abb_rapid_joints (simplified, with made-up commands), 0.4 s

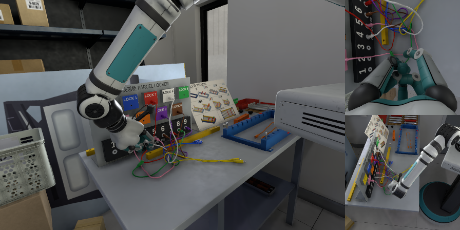R joints -66 59 77 -41 66 -49, 435 473 123, 46 -43 -77, -59 50 -63, 25, tips 0 16 122, 15 -5 147, -15 -21 75, 12 -15 97, -16 -5 147. Torso joints 765. Base. Camera -130 504 386, 94 -23 -27, -26 -96 -7
MoveAbsJ [-65.9,58.9,76.5,-40.9,65.8,-48.9], v10, fine, tool0;
g_MoveTo 24.6;
Set_thumb [0.0,16.1,122.3];
Set_index [15.4,-4.9,146.6];
Set_middle [-15.1,-20.7,74.9];
Set_ring [11.9,-14.9,97.2];
Set_little [-15.7,-4.8,146.6];
Set_torso [765.1];
Set_base [0.0,0.0,0.0];

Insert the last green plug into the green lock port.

MoveAbsJ [-66.6,77.4,51.5,-47.9,73.3,-51.5], v300, fine, tool0;
g_MoveTo 31.9;
Set_thumb [0.0,27.7,102.0];
Set_index [15.1,-5.0,146.8];
Set_middle [-13.1,-17.9,90.0];
Set_ring [12.0,-16.9,92.8];
Set_little [-15.6,-4.7,146.6];
Set_base [0.1,-0.2,0.0];
